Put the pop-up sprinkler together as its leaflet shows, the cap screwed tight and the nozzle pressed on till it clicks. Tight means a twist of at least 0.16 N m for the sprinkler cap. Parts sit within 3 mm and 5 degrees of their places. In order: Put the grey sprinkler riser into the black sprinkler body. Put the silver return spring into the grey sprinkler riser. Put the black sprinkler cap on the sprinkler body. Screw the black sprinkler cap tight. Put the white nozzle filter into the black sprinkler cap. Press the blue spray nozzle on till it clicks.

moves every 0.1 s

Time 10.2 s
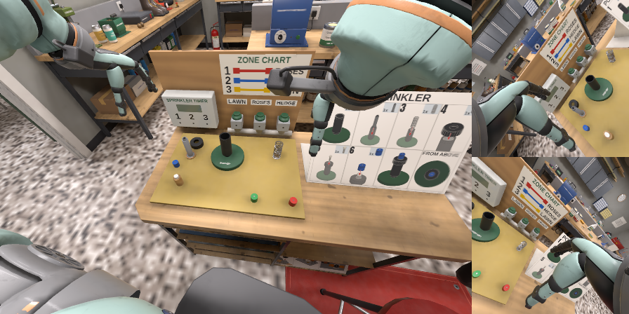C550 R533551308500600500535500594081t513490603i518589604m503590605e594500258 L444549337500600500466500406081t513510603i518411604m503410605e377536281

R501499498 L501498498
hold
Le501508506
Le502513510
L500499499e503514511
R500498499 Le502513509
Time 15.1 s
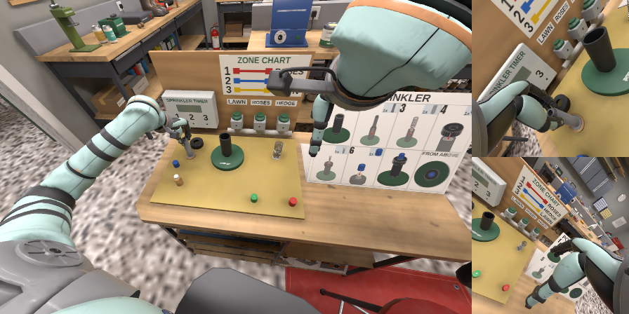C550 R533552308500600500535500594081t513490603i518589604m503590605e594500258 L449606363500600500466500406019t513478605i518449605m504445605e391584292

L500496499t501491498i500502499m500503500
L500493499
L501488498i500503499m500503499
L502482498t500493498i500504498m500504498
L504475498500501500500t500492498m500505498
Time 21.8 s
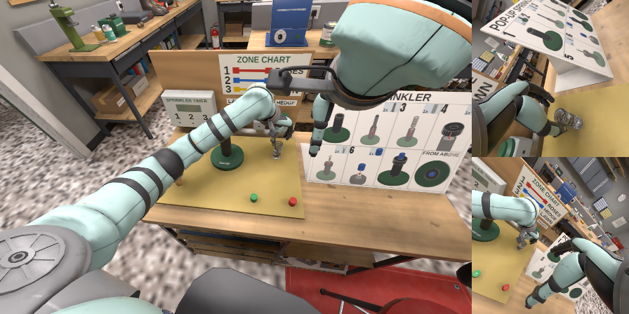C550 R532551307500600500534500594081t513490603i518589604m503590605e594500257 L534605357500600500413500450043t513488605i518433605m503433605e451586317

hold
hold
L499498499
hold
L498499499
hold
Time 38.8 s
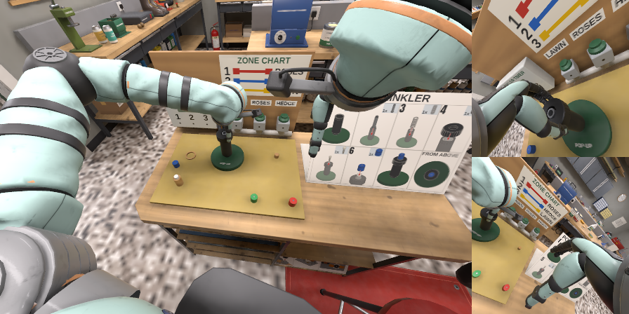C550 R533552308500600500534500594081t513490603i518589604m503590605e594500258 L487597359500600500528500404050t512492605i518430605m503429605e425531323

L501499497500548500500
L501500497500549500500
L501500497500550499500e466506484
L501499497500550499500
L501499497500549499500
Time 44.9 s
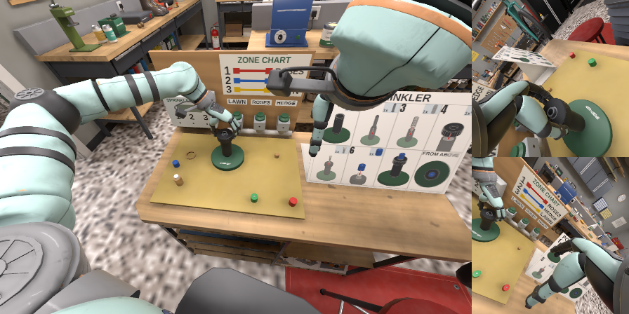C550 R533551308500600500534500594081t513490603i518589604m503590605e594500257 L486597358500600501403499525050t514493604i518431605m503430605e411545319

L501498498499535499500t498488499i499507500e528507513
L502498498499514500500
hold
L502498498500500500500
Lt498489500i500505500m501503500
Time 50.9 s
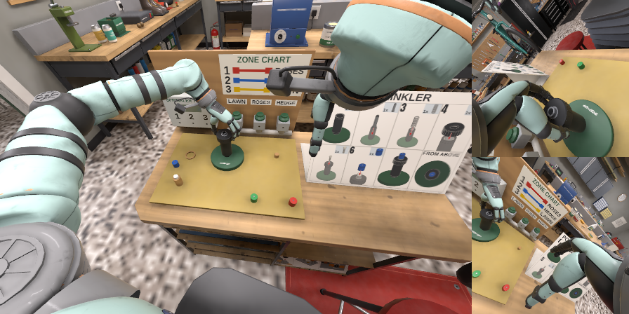C550 R532551307500600500535500594081t513490603i518589604m503590605e594499257 L486598358500600500404500529055t512496604i518429605m503428605e411546319

L500498498501449500500
L501498499501448500500t501500500i500498500
L502498499500451499500t500499500
L502498499500453499500
L501498500500451500500
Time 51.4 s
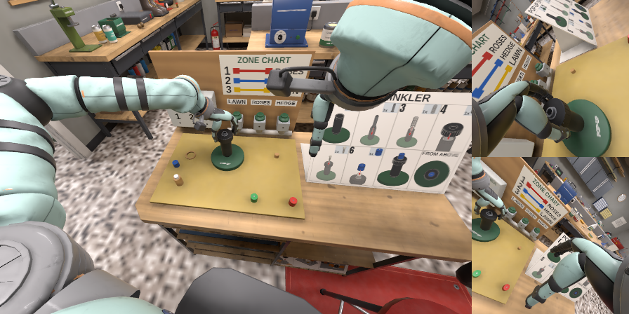C550 R533551308500600500534500594081t513490603i518589604m503590605e594500258 L487598359499600499421499439058t513497604i518426605m503426605e404535314

L501498500501449500500
L501497500502448501500
L500497500501448501500e532492516
L500498500501448501500
L500498500501448501500
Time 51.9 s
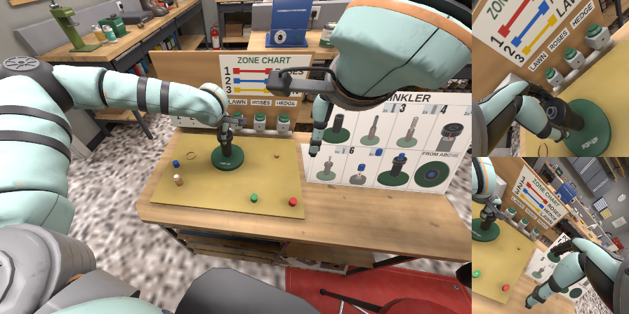C550 R533552308500600500535500594081t513490603i518589604m503590605e594500258 L486598359501600499506499400058t513496604i518426605m503426605e417532320

L500498500501449502500
L500497500501450502500
L500497499501466502500
L500497498500486502500
L499497499500497501500
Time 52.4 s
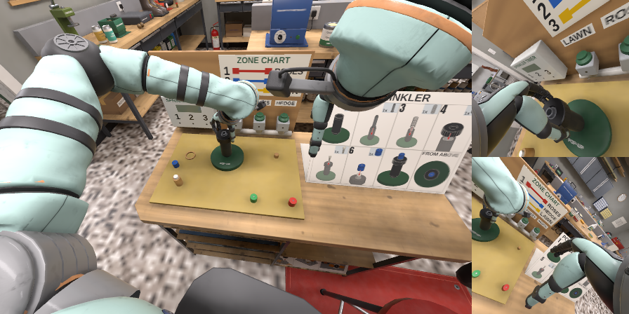C550 R532552308500600500535500594081t513490603i518589604m503590605e593500257 L486598359500600500569500428058t513496604i518426605m503426605e435527324

L499498499
Lt500497500i499502500m500502500
L500499499500501500500t500494500i499505500m500505500
L500499499500502500500t500494500
L500498499500503500500t499499500i500505500m500505500
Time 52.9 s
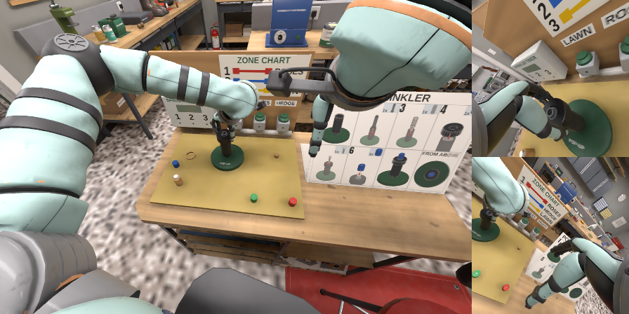C550 R532552308500600500535500594081t513490603i518589604m503590605e594500258 L486598360500600500568500427052t513494604i517429605m503429605e435527324

L500498499500504500500t500496500i500501500m501500500
L500498498500508500500t500492500i500504500m501501500
L501498498500515500500t500487500i500506500m500502500
L501499499500529500500m500504499
L501499499500542500500t500488499i500508499m500505499e463512493
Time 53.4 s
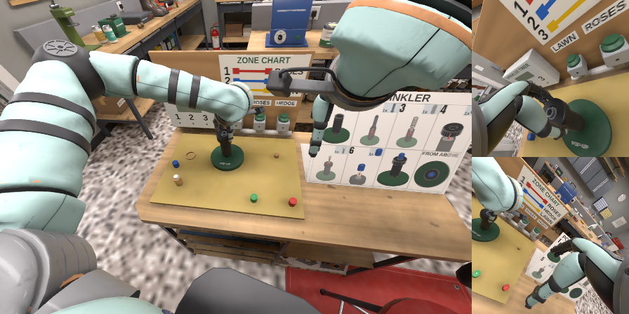C550 R532552308500600500534500594081t513490603i518589604m503590605e594500258 L486598359500600500546500411050t513492605i518430605m503429605e428529323

L500499498500548500500
L500499498500550499500
L501499498500551499500
L501499498500551499500
L500499498500550499500
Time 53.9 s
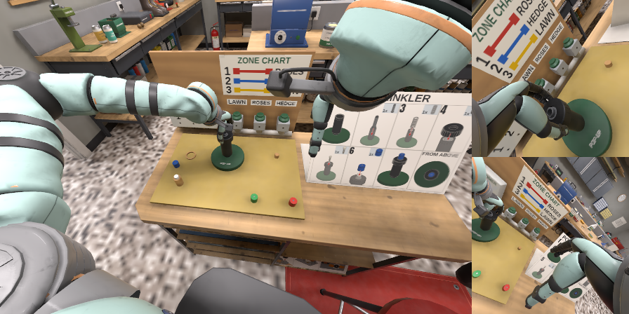C550 R533552308500600500534500594081t513490603i518589604m503590605e594500258 L487598359499600499454499411050t513493604i518430605m503430605e408535316

L500499498500549499500
L501498498500548499500
L501498499500547499500
L501498499499548499500
L501498498499550499500
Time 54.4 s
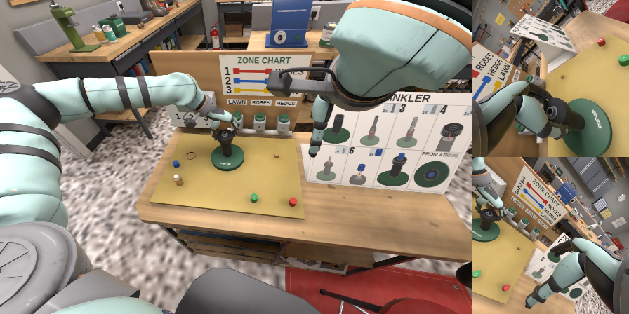C550 R533552308500600500535500594081t513490603i518589604m503590605e594500258 L486598359498600500402499482050t514493604i518430605m503430605e405541315

L501498498499550499500
L501498498499550499500e533515518
L501498498499537499500
L502498498500517500500
hold
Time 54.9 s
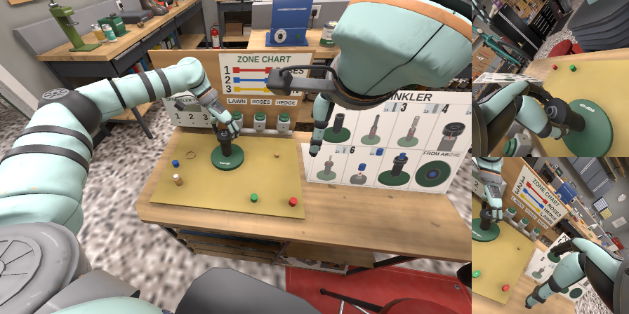C550 R532551307500600500535500594081t513490603i518589604m503590605e594499257 L486598358500600500414500551050t514493604i518431605m503430605e416547321

hold
Lt498488499i499506500m501503500
L502498498499499500500t499494500i500503500m500502500
L502498498499497500500t501500500i501500500m499500500
L501498498500492500500t500501500i500499500m500499500
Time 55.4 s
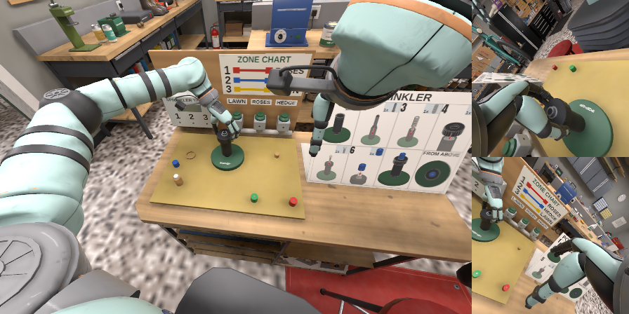C550 R533551307500600500534500594081t513490603i518589604m503590605e594499257 L486598358500600500414500551051t514494604i518431605m503430605e417547321

L501498498500485500500t500501500i500498500m500498500
L501498498500471500500t500501500i499497500m500497500
L501498499500457500500t501502500i500497500m500496500
L501498499501450500500e477479485
L501498499501449500500t500500501i500498500
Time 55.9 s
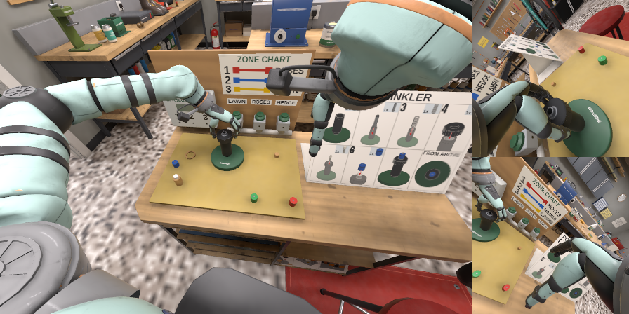C550 R532551307500600500534500594081t513490603i518589604m503590605e594499257 L486598358499600500401499490058t514497604i518427605m503426605e406541316

L501498499500451499500t499499500
L502498499500453499500
L501498500500452500500
L501498500501450500500t499499500
L501498500502449501500
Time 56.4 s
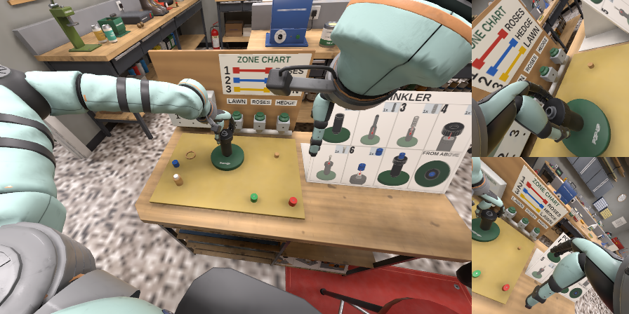C550 R532551308500600500534500594081t513490603i518589604m503590605e594500257 L486598359500600498441498419058t514496604i518426605m503426605e407533315

L501497501501449501500
L500497501501449501500e541490517
L499498500501449501500
L500498499501449502500
L500497499501450502500
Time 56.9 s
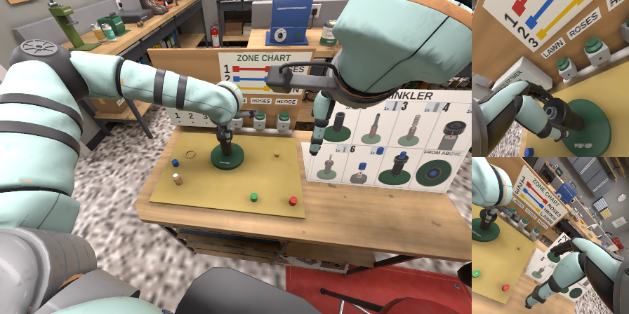C550 R532550307500600500535500594081t513490603i518589604m503590605e594499257 L486598359501600499542499409057t513496604i518426605m503426605e427527322

L500497499501466502500
L500497499500487502500
L499498499500497501500
hold
Lt500498500i500502500m500502500
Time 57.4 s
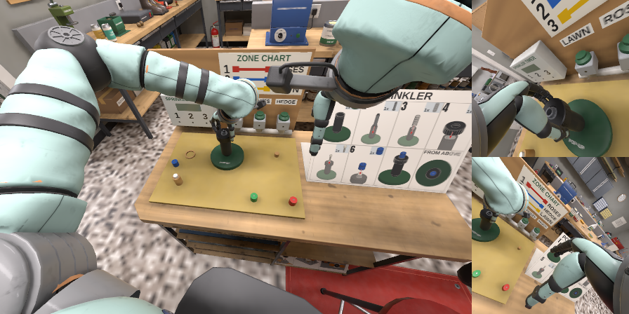C550 R532550307500600500534500594081t513490603i518589604m503590605e594499257 L486597359500600500567500426057t513496604i518426605m503426605e435525323

L500498499500501500500t500495500i500506500m500505500
L501498498500502500500
L500498498500503500500t499500500i500505500m500505500
L500498499500504500500t500498500i500502500m500501500
L500498499500508500500t500494500i500504500m501501500
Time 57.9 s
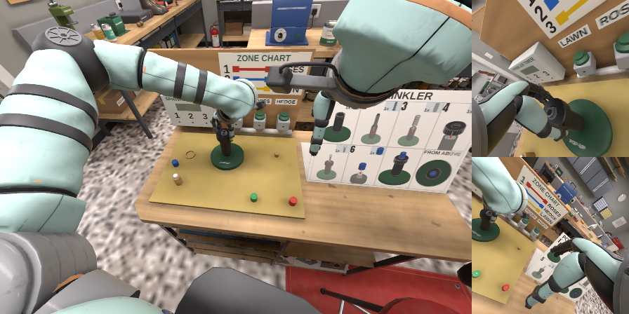C550 R532551307500600500534500594081t513490603i518589604m503590605e594499257 L486597359500600500564500423052t513494604i518430605m503430605e434525323

L501498498500515500500t500488500i500506500m501502500
L501499498500528500500t500487500i500507500m501503500
L501499498500542500500t500488499i500508499m500505499
L500499498500548499500e459513489
L500499498500549499500t501489499
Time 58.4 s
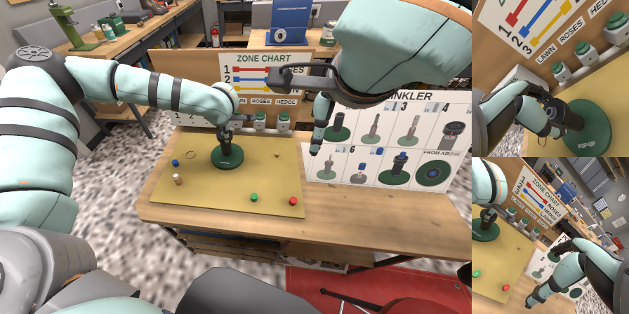C550 R532551307500600500534500594081t513490603i518589604m503590605e594499257 L486598359500600499509499400050t513492605i518430605m503429605e419530320

L501499498500549499500
L501499498500550499500
L501499498500549499500
L501499498500548499500
L501499498500547499500
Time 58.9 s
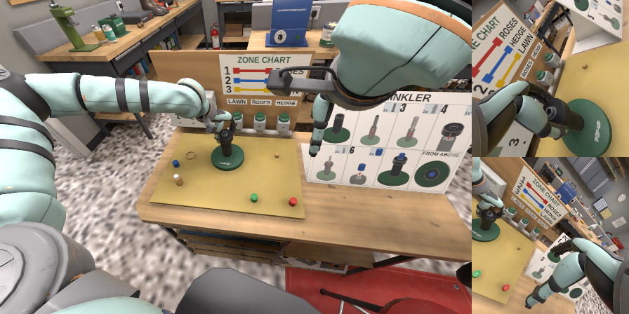C550 R533551308500600500534500594081t513490603i518589604m503590605e594500257 L487598359499600500425499434050t513493605i518431605m503430605e405534314

L500499498500547499500
L501498498499547499500
L501498498499549499500
L501499498500550499500
L501499498500549499500e532516518
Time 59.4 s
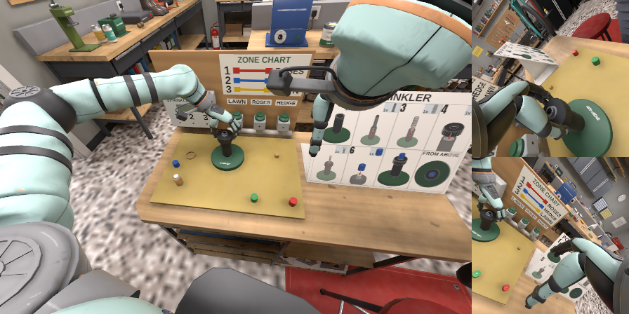C550 R533551308500600500534500594081t513490603i518589604m503590605e594500257 L486599358500600501402500519050t514493605i518431605m503430605e410544318

L501498498499537500500
L501498498499517500500
hold
hold
L502498498500498501500t499491500i499505500m500502500
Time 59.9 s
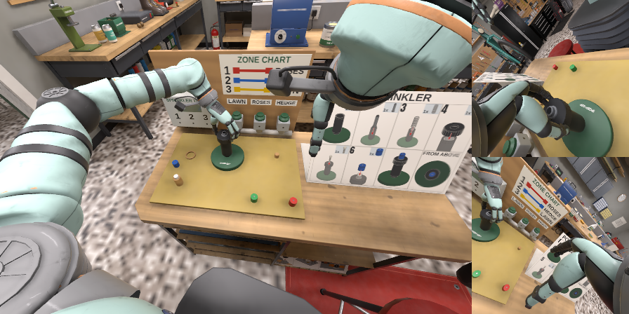C550 R532551307500600500535500594081t513490603i518589604m503590605e594499257 L486599358501600500413501550050t514493605i518431605m503430605e416546321

L502498498500496501500t500498500i500501500m500501500
L501498498500493500500t501500500i500499500m500499500
L501498498500486500500t501501500i500498500m500498500
L502498498500471500500t501501500i500498500m500497500
L501499499500457500500t501501500i500497500m500497500
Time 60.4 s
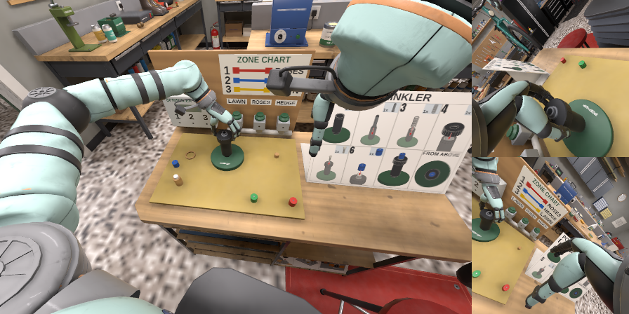C550 R532551307500600500534500594081t513490603i518589604m503590605e594499257 L486598358500600500403500525055t514497604i518429605m503429605e411544319

L500499499500451500500t501501500
L501498499500451500500e489474490
L502497499501452500500t499499500i500498500m500499500
L501498499501454500500
L501498499500453500500i499499500
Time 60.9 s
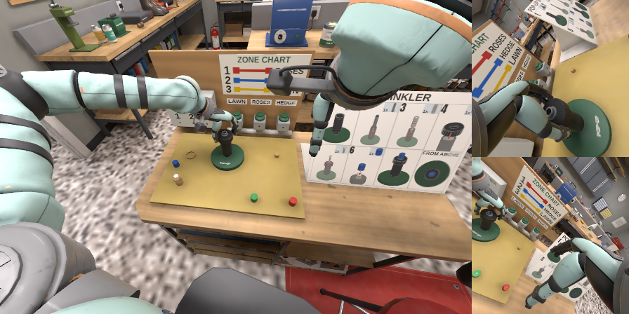C550 R533551308500600500535500594081t513490603i518589604m503590605e594500257 L486599359499600499421499439058t514497604i518426605m503426605e405532314

L501498500501451500500t499499500
L501498501502450500500
L501497501501450500500
L500497500501450501500
L500498500501450502500
